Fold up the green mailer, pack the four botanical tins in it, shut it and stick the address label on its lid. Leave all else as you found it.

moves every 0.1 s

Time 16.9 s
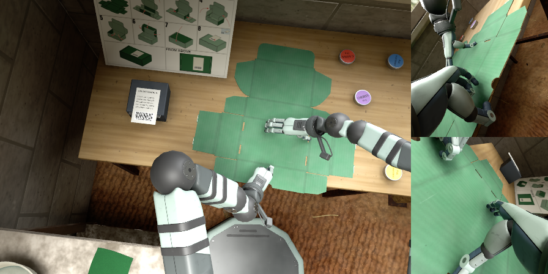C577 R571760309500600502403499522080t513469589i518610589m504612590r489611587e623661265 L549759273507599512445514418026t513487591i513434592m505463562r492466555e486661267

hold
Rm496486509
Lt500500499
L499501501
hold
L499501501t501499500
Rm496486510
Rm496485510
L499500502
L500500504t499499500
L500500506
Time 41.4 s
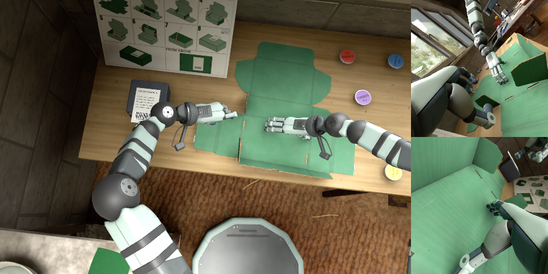C577 R571759310500600502403500523080t513469589i518610589m503611590r489611587e624661265 L516732314545589508412545484031t513491591i513431591m505464563r492466556e459662255

L477522505498500515500
L474525506497500517500
L474526506497500517500
L476527506497500517500
Rt499500500 L482531505498500515500
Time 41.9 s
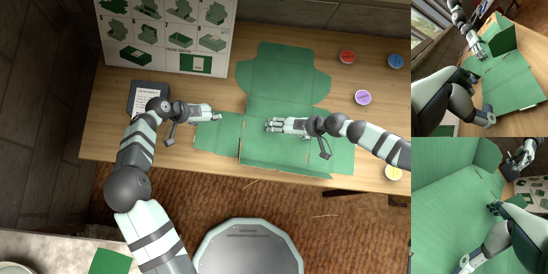C577 R571759310500600502403500523080t513469589i518610589m504611590r489611587e624661265 L504744316519598503403520483031t513491591i513431591m505464563r492466556e464660258

L489538503498500511500
Rm500486509 L495538501499500506500
L498529501
L503516501
L508507499
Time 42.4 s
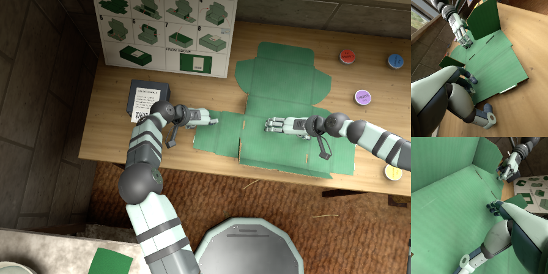C577 R571759310500600502403499523080t512469589i518610589m503611590r489611587e624661265 L501759317509600502402509483031t513491591i513431591m505464563r492466556e469669261

L512504497
L515504497i499500501
L512502497499500497500
L507500498500500493500
Rt500501500 L501498499501500489500
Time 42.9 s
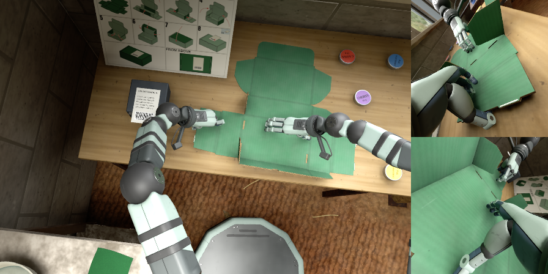C577 R571759310500600502403499523080t512469589i518610589m503611590r489611587e624661265 L507759316514599503403514483031t512491591i513431592m505464563r492466556e470669262

L499497499502500487500
L498496499502500487500
L499495500502500488500
L499494500502500490500
L499494500501500493500
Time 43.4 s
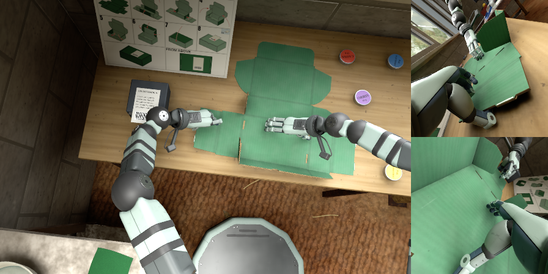C577 R571759310500600502403499523080t513469588i518610589m503611590r489611587e624661265 L507756316534594506407534484031t513491591i513431592m505464563r492466556e463677258

Rm501487509 L499494500501500495500
L500494500501500496500
L500494500500500496500
Rt500500501 L500494500500500496500
Rm501486509 L500494500500500496500
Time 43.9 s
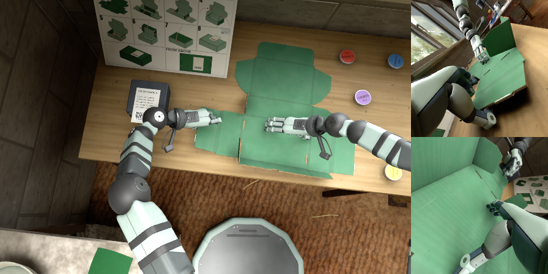C577 R571759310500600502403499523080t513469589i518610589m504611590r489611587e624661265 L507753316540591507410541484031t513491591i513431592m505464563r492466556e461679257

L501494500501500496500
L501494500501500497500
L501494500500500497500
L501493500500500497500
Rm500486509 L501494500500500497500
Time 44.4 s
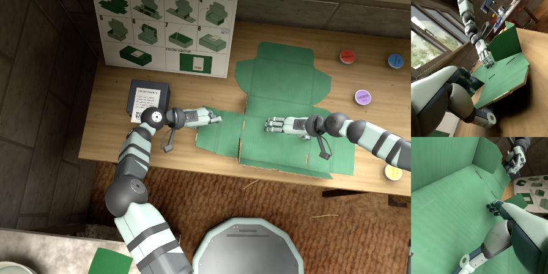C577 R571759310500600502403499523080t513469589i518610589m504611590r489611587e624661265 L507749316546589508413546485031t513491591i513431592m505464563r492466556e460680255

L501494500
L501494500500500499500t500499500
L502493500501500499500
L502492500
Rt500500499 L502492500500500499500
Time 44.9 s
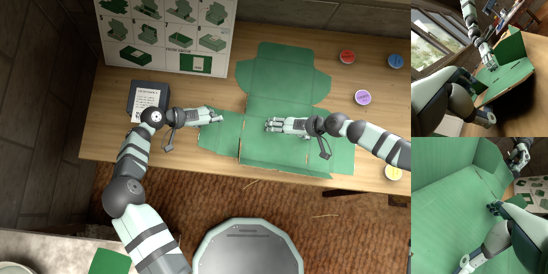C577 R571759310500600502403499523080t513469589i518610589m503611590r489611587e624661265 L508745315547588509414548485031t513491591i513431592m505464563r492466556e459677255

L503492499500500498500
L504492499500500498500
L504491499
L504491500500500499500
L504490500500500498500t500500499
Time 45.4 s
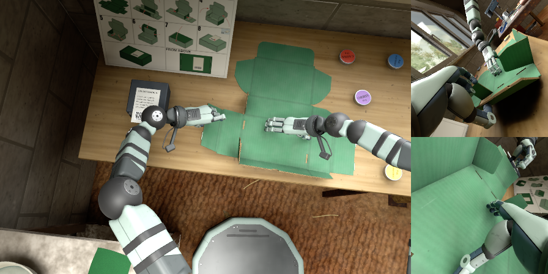C577 R571759310500600502403499523080t513469588i518610589m503611590r489611587e624661265 L510741315550586509415551485031t513491591i513431592m505464563r492466556e458674255

L505489499
L507488499500500500500
L509487499500500502500
L510487499e500484499
L511486498499500502500t500501500e500483499
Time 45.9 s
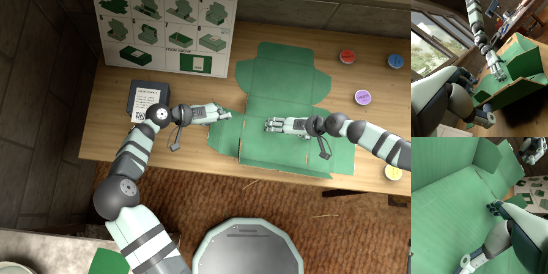C577 R571759310500600502403499523080t513469588i518610589m503611590r489611587e624661265 L514735315549587509415550485031t513490591i513431592m505464563r492466556e457667255

Rt500500501 L513486498e502484500
L511489498500500502500e502486501
Rm501487509 L506495499500500501500e502493500
hold
hold
hold
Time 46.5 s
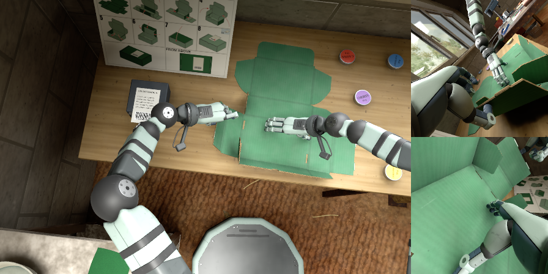C577 R571759310500600502403499523080t513469589i518610589m504611591r489611587e624661265 L518730314548587509414548485032t513491591i513431592m505464563r492466556e458662254

L514493498500500501500
L528486496499500503500
Rm500487509 L538485494499500504500t500499499
L539491494499500504500
L539498494499500503500
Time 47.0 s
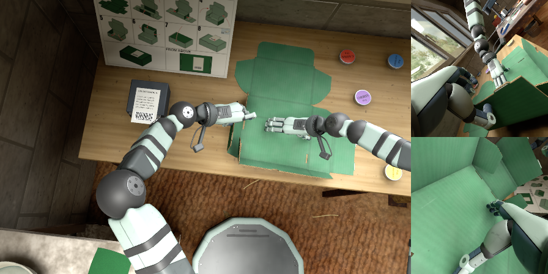C577 R571759310500600502403499523080t513469589i518610589m503611591r489611587e624661265 L532725311544590508412544484031t512491591i513431592m505464563r492466556e464653256

L538503494499500503500
L534507494500500503500
L529509495500500503500t500501500
L523511496
L518510498499500502500
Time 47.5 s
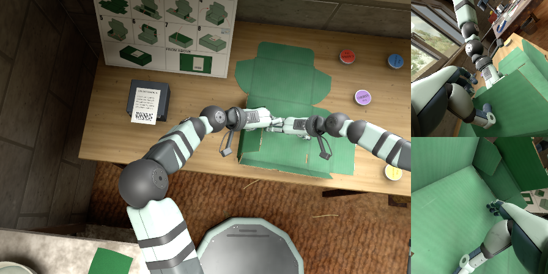C577 R571759310500600502403499523080t513469589i518610589m503611591r489611587e624661265 L547728309539592507410540484030t512490591i513431592m505464563r492466556e474651261

L510507499t501501500
L501501501
Rt500501500 L483494503501500498500
L466487506501499496500
L456488508501500495500
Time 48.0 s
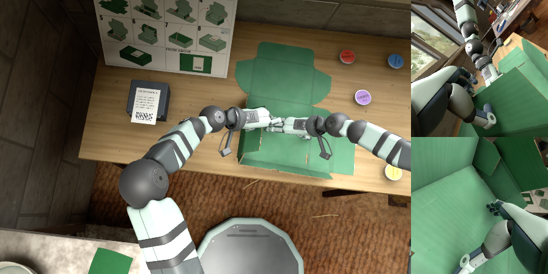C577 R571759310500600502403499523080t513469589i518610589m504611591r489611587e624661265 L545727309540592507410540484031t513491591i513431592m505464563r492466556e472651260

L455493508501500495500
L456501508500500496500e474515490
L457508508500500496500
L458516508500500496500
R502512495 L462517507500500497500
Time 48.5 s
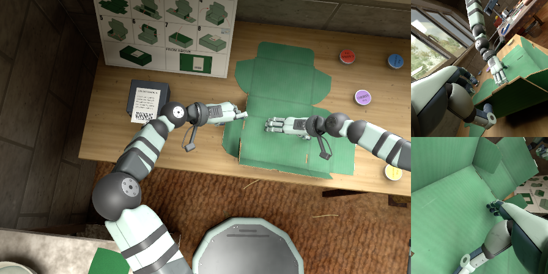C577 R571759310500600502403499523080t513469589i518610589m503611591r489611587e624661265 L522728313547588508413547484031t513491591i513431592m505464563r492466556e459659255

R502496497 L475494505
R502477499t500499500m500486508 L490468502500501501500
R505460496497503494500t500499500e502465492 L505454499501504506500
R508452490499506498500m500502498 L515458495500506512500
R513454481500509500500m500510494 L529474494500507516500
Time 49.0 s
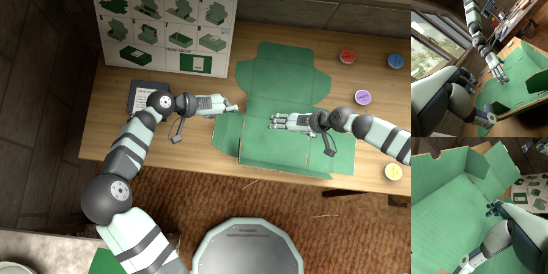C577 R573746309505600499404505527080t513469589i518610589m503599598r489611587e626649261 L517716314541591506410542489031t513491591i513431592m505464563r492466556e459649252

R516461474500510501500m500511493 L539492494500508517500
R516471467500510501500m500507495 L544504495499508516500
R516481460501510502500 L545509495499508516500
R515490455501510502500 L543514494500507516500
R515497453500510502500 L541518494501507516500
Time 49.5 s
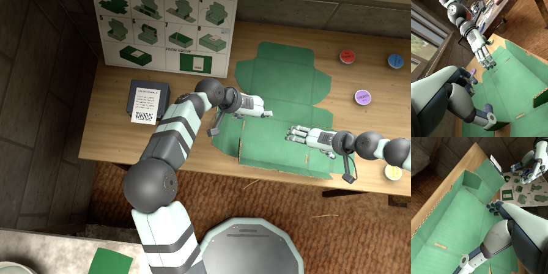C577 R580733293502600500410502543080t513468589i518610589m503610591r489611587e640633248 L536717312516599501401516501031t513491591i513431592m505464563r492466556e482638258

R514500452500510502500 L538523494500508516500
R512501456501510502500 L536528495500507515500
R507501472e516502488 L536531496500505510500
R502500489500502500500e506503497 L534530496
L520519497
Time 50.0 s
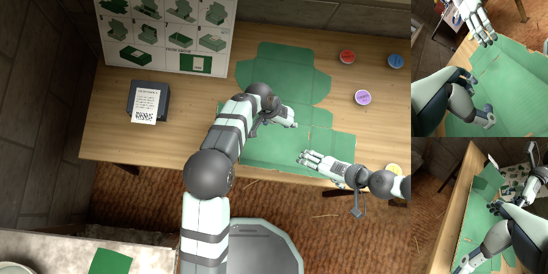C577 R586733274499600501417499556080t513468589i518610589m503610591r489611587e650632240 L557732310493600500401493512031t513491591i513431592m505464563r492466556e505644264

R498500499 L506507498
hold
L499499498
hold
hold
